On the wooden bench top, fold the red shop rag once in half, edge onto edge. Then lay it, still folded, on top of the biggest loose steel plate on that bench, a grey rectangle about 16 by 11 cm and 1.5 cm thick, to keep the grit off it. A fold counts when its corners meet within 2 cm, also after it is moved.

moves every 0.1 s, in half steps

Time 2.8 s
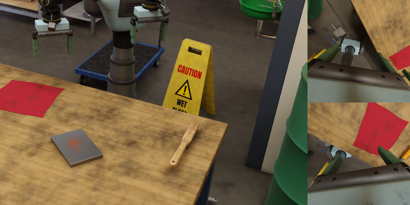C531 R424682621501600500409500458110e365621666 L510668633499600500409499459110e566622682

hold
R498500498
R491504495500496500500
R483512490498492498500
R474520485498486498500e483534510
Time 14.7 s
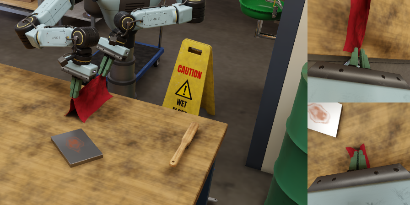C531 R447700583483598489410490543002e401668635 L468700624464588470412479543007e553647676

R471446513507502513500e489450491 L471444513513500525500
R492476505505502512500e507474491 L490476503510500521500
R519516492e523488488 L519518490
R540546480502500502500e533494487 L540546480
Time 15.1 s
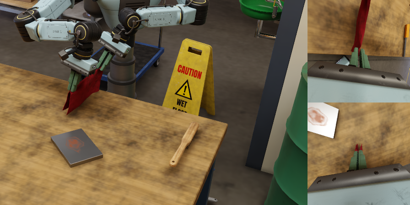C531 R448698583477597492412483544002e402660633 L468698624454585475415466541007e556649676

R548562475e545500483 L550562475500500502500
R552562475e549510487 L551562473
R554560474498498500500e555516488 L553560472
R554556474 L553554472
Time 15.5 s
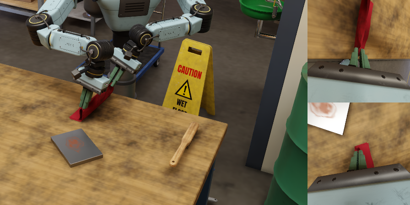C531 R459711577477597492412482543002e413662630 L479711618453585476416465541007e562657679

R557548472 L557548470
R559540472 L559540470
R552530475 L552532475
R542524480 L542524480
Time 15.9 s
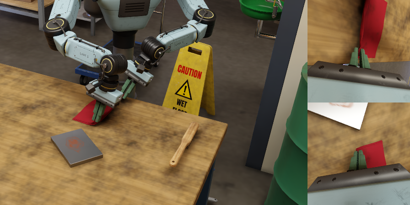C531 R469718572477597492412482543002e428664628 L490718613453585476416466541007e565663681

R532518483 L532516483
R525512487500500500514 L525512485500500500509
R513506493 L515508492
R504502498
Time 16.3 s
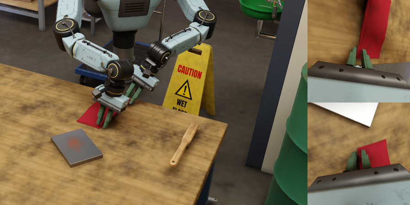C531 R475721570477597492412482543016e436665628 L496721610453585476416465541016e566665682

hold
hold
hold
R502486502 L504490502
R506470503500500500503 L509478505e516482502
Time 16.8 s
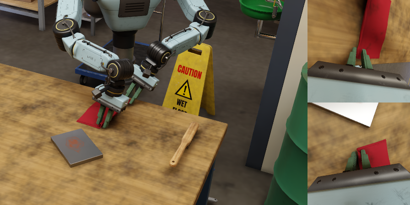C531 R475721570477597492411482543016e436664628 L496721610453585476416465541016e567664682

R511456507500498500500 L517464510e526474503
R512454515502492500504 L526458515500500498504
R509462529508476499500 L537458528502500496500
R506476544514456499506 L546460542503500494503
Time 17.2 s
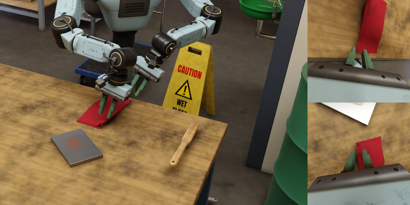C531 R477711573478597492408482535023e434661627 L501712614455586476415467541020e574659684

R504484558518442498500 L562460558507498489500
R505488566522434498506e458498500 L575456569509498487503
R505490570524432498500e460494502 L582454574509498487500
R505494572524432500500e468484499 L584452576509498487503
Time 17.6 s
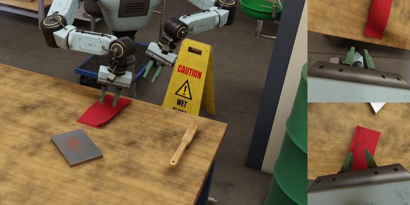C531 R478708586482598497402482487035e425661627 L516703627462590479412472538026e589651692

R505500572522430500500e468484501 L584452576511498485500
R505504572522430498500e472484501 L584452576511498485503
R503510572524432498500e482488500 L582452576509498485500
R503514570524434498500 L580454576509498487500
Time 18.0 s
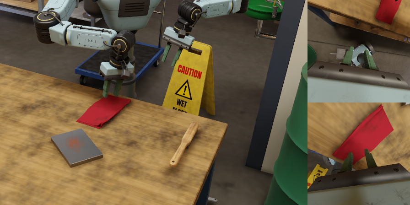C531 R479709602483598503422489438035e419658628 L534692644473595484409480535032e602642704

R504514564520440498500 L573458567509498487500
R504514556518448498500 L560466554509500489500e529472547
R502510538514462501500 L542476538507500493500e520476536
R500506522508476501500 L526484521504500496503
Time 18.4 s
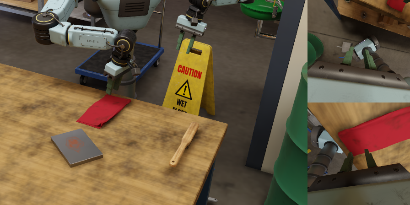C531 R480711614482598509452499412035e418660628 L547685656480597489407484533032e610636715

R501504512504488500500 L513494511
L502498504
hold
hold
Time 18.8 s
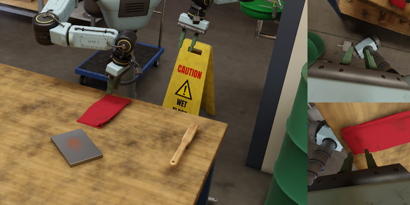C531 R480712615481598509457500410035e418660628 L548684657481598489407485533035e610635717

hold
hold
R494510499
R490524499500498500500
R486538501500494500500
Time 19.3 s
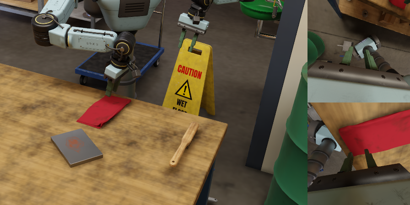C531 R478715615481598509457500410035e417661629 L548684657481598489407485533035e610635717

R488542501
R492538501
R496528498
R498518500500498500500
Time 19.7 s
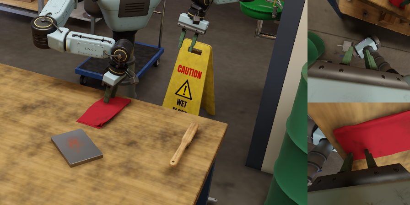C531 R477722615481598509459500409035e415664630 L548684657481598489407485533035e610635717

R498512500500498500490
R498514500
R498516500500502502490
R498514500498502502490
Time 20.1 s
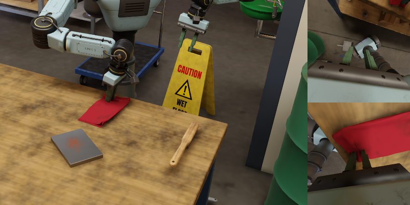C531 R477722615482598509459501409017e415664630 L548684657481598489407485533035e610635717

R496512498498500502491
R496514498500500502492
R496516498500500502500
R496514498
R496512498
R496506498
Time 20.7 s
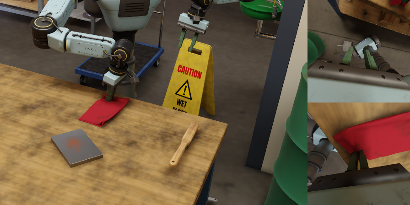C531 R477722615482598509459501409009e415665630 L548684657481598489407485533035e610635717

R496496500
R496478500
R500460500
R502450500500500500495e499470494
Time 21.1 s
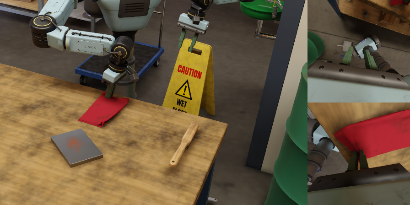C531 R477717615481598509459500409008e415663629 L548684657481598489407485533035e610635717

R500450498e501462492
R500468498
hold
hold
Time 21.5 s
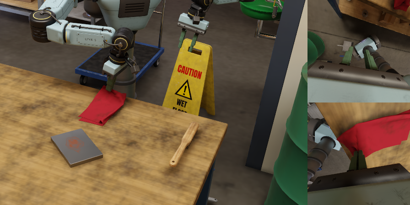C531 R477711615481598509459500409002e415658628 L548684657481598489407485533035e610636717

R500500500
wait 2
R498504502502498500500
R496506504508496497500
R495512507516492494500
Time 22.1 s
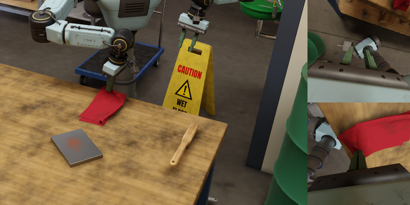C531 R477711616482598512461504408002e414658628 L548684657481598489407485533035e610636717

R493516509521490492500
R491520511525486491500
R491522511525486489500
R492522505525490491500
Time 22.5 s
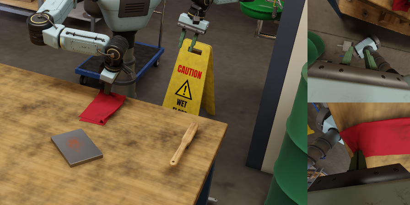C531 R475716618487595528471523407002e412661629 L548684657481598489407485533035e610636717

R494522499523494492500
R495522494521496494500
R497522492519500494500
R497518492516500496500
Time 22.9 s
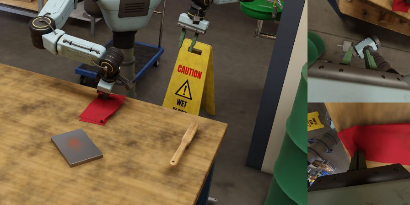C531 R474720616491590543474539412002e414665630 L548684657481598489407485533035e610636717

R498512496510500497510
R500506502
R501506506502500500514
R501504508
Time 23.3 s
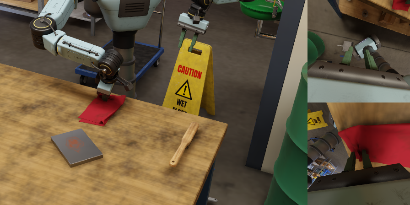C531 R474720617492589546475543413021e415665630 L548684657481598489407485533035e610635717

R501506510500500502512
R501504512
R499508512
hold
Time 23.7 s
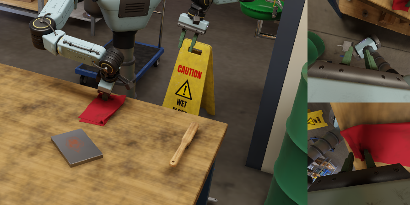C531 R475719619492589545475542413032e414665630 L548684657481598489407485533035e610636717

hold
hold
R501510506486502501504
R501512508470504501500
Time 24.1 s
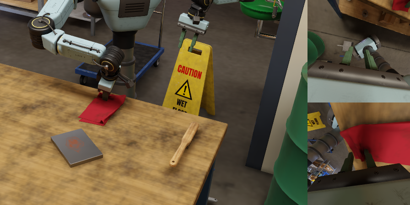C531 R475719619492592539474536410035e413665630 L548684657481598489407485533035e610636717

R501514508464504500500
R500516504464502500500
R500516502464502500500
R500516502466502499500e477494506
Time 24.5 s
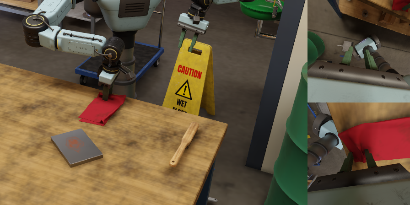C531 R475721620492599513472510404036e408664631 L548684657481598489407485533035e610636717

R500516502470500501500e488496503
R500516502476500502500e500498500
R500514502488500503500e500502500
R498516500496500502490
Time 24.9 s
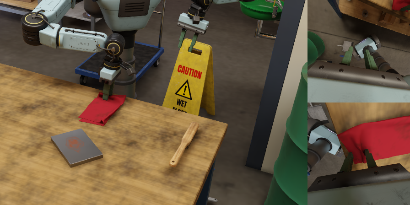C531 R475722620491600499473497404036e406663632 L548684657481598489407485533035e610635717

R498516496
R495514492500500502490
R493514489500502502490
R493516489498502502490
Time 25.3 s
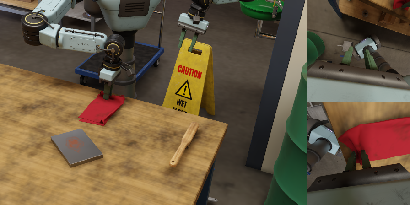C531 R475722619491600500472497404014e406663632 L548684657481598489407485533035e610635717

R493514489498500502492
R493512489498500502493
R493514489
R493514491
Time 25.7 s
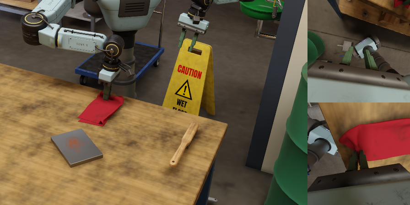C531 R474722617491600499473497404008e406663632 L548684657481598489407485533035e610635717

L500500498
R496512496
R496506498
R496496498
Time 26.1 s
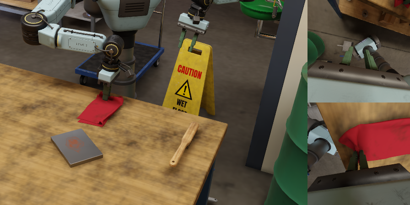C531 R474722616491600499473496404007e406662632 L548684657481598489407485533035e610635717

R498482500
R500466500500500500500
R500458500
R500460498
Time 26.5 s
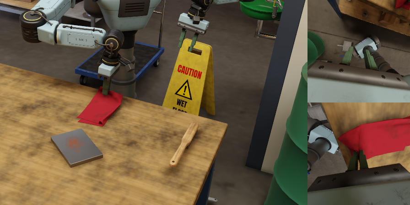C531 R474715616491600499473496404007e405660631 L548684657481598489407485533035e610635717

R500474500
hold
hold
hold
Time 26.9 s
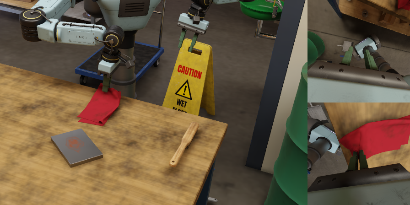C531 R474713616491600499473496404007e405659631 L548684657481598489407485533035e610635717

R500504500506500497500
R498508502514500495500
R496514504527498491500
R494518505537496488500
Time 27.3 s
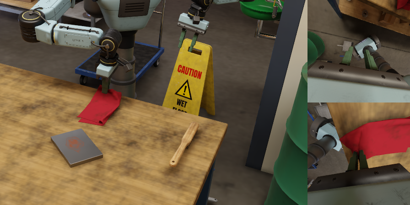C531 R473715617495599513474512404007e405660631 L548684657481598489407485533035e610635717

R494520505545496483500
R494520505547498483500
R494520503543498486500
R498520498537498490500
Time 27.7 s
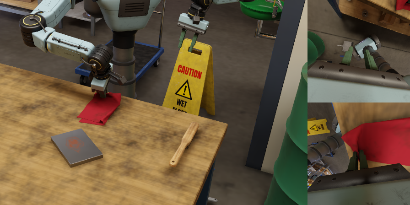C531 R472719617506590544479544413007e405664632 L548684657481598489407485533035e610635717

R500516496527500493500
R500512500518500496509
R500504504508500497500
R501502506502500500517
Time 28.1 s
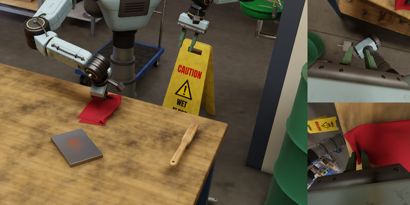C531 R472719617509583555481555419021e408667632 L548684657481598489407485533035e610635717

R499502508
R499506508
hold
hold
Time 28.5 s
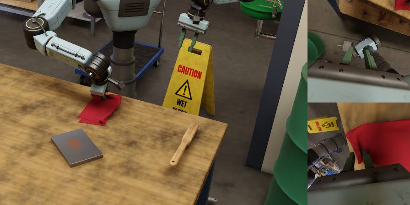C531 R473719618509584554481555419025e408667632 L548684657481598489407485533035e610635717

hold
hold
R498498502494500505500
R498490500484500506519
R493490495467500507500
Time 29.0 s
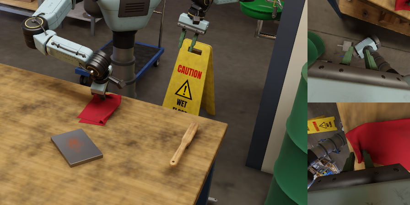C531 R472718618507586550480550416028e406666632 L548684657481598489407485533035e610635717

R487494489449500513534
R483504488441500514500e468472505
R485514487443500514500
R491522491457500510500
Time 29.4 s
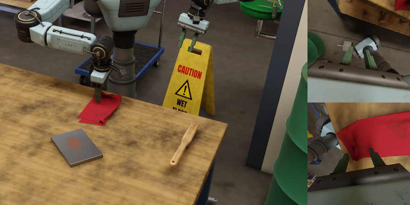C531 R469719616498599513476512404062e400661634 L548684657481598489407485533035e610635717

R498524496472500505500
R500522500488500503500
R500514500496500502510
R498512496
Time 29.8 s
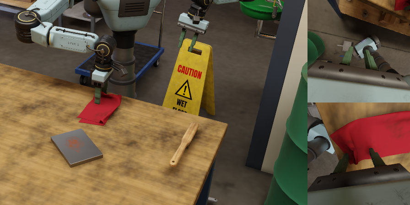C531 R469722616495600500476499403064e400662634 L548684657481598489407485533035e610635717

R497512490500500500519
R495512488
R495512490
hold
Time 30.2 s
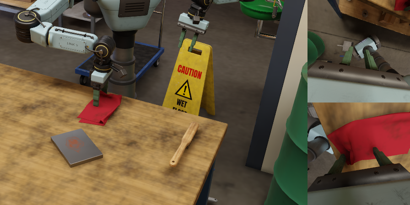C531 R469722614496600501476500403083e399662634 L548684657481598489407485533035e610635717

hold
hold
R496510496500500502503
R495510494502500502509
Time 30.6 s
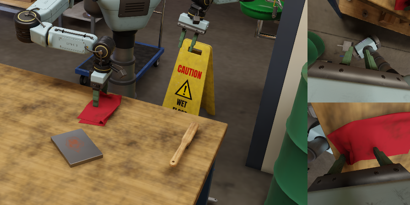C531 R469722613496600501476500403085e399662634 L548684657481598489407485533035e610635717

R495510492
R497510494500500502507
R497510492
R497510494502500502507
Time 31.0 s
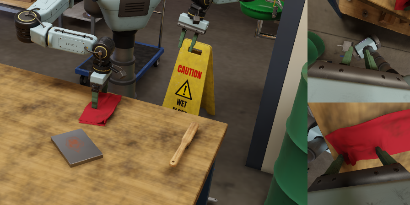C531 R468722612495600501476500403103e400662634 L548684657481598489407485533035e610635717

R495510492
R495510494
hold
hold
hold
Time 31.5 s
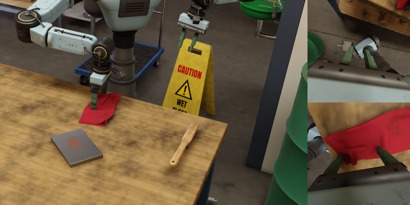C531 R468722611495600501476500403104e400662634 L548684657481598489407485533035e610635717

R495502494514500499490
R495494490528500495490
R495490488533500493484
R497492488529500493482
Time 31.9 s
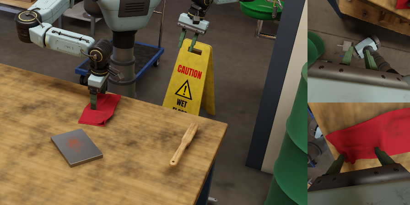C531 R467720609498599515477514404086e401661633 L548684657481598489407485533035e610635717

R497502488510500497500
R499512492490500503492
R497518494479500506500
R498518496477500506503
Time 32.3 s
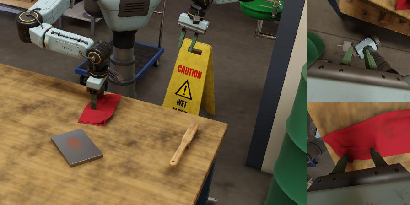C531 R467721607498599511476510403067e401662633 L548684657481598489407485533035e610635717

R498516498482500504500
R498514500490500503500
R498512500
hold
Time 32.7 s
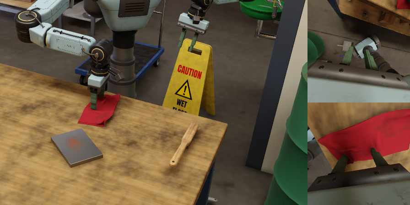C531 R467722606496600501476500403070e400662634 L548684657481598489407485533035e610635717

hold
R498512502500500502504
R498512504500500502511
R501512508
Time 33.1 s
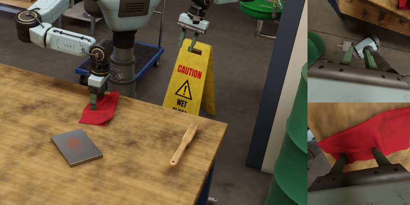C531 R467722606495600501476500403080e400662634 L548684657481598489407485533035e610635717

R501512510500500502508
R501512512
R499512512500500502508
R499512512
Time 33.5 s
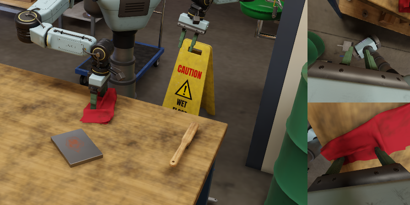C531 R467722608495600501476500403093e400662634 L548684657481598489407485533035e610635717

R499512510500500502507
R499512510
R499512510
hold
